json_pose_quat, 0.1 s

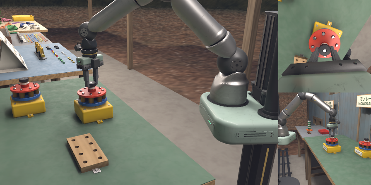R 613 -101 157, 0 0 -100, -66 -75 0, 38. Base. Camera 434 1013 527, -3 -94 -35, -100 3 0
{"arm": {"position": [0.613, -0.101, 0.157], "rotation": [0.001, 0.936, -0.351, 0.000], "gripper": 0.038}, "base": [0.000, 0.000, 0.000]}

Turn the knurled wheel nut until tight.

{"arm": {"position": [0.614, -0.102, 0.157], "rotation": [0.000, 0.836, -0.549, 0.001], "gripper": 0.000}}
